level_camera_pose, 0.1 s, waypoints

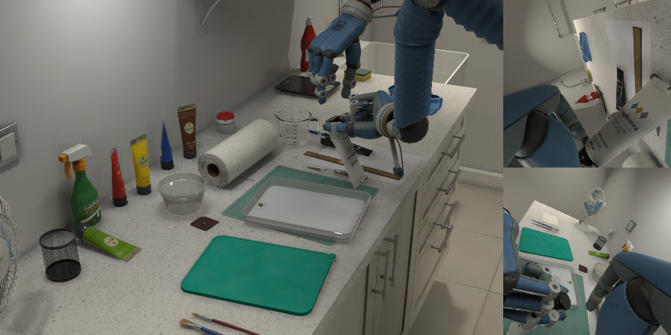R 219 696 1818, -5 100 -8, -79 -8 -60, 40, tips 27 29 198, 27 121 200, 11 70 119, -18 64 107. L 219 750 1738, -81 26 52, -54 0 -84, 18, tips 29 -43 198, 29 -103 199, 11 -72 101, -19 -69 90. Camera 938, -1 45 89, 100 2 0
R555674705495600492421492440040t500500500i500500500m500500500r500500500 L555688684419526552446500416018t500500500i500500500m500500500r500500500

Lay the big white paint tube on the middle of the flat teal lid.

R557674712495600492420491440040i500499500 L552680674419526552446500416002t503467490i504531489m500501501
